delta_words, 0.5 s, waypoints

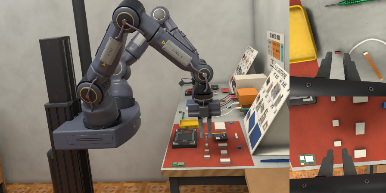R 178 415 1155, 0 100 0, 99 0 -17, 16. L 233 461 1627, -1 100 1, 39 0 92, 22. Base. Camera 1286, -2 22 98, 100 10 0

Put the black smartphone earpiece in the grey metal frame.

R left 1 up 1 away 1 tipaway 0 L left 1 down 31 away 1 tipright 1 B500500500
